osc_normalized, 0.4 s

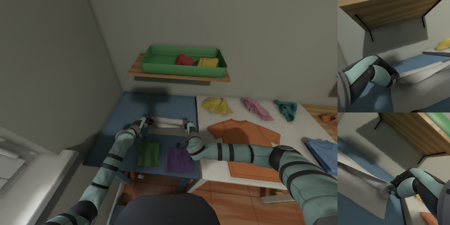R 518 -131 784, 55 9 -83, 83 -19 53, 0, tips 14 38 103, 19 45 105, 3 44 104. L 561 75 785, 36 -60 -71, -88 2 -47, 0, tips 13 -39 102, 16 -46 105, 3 -45 104. Base. Head -3 41. Camera 148 -4 1354, 65 -4 -76, -5 -100 1

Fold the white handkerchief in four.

[-0.082, 0.025, -0.099, 0.000, -0.002, 0.062, 1.00, 0.000, 0.000, 0.000, 0.000, 0.000, 0.000, 0.000, 0.000, 0.000, -0.126, 0.028, -0.091, 0.056, 0.013, 0.064, 1.00, 0.000, 0.000, 0.000, 0.000, 0.000, 0.000, 0.000, 0.000, 0.000, 0.000, 0.000, 0.000, 0.000, 0.000]
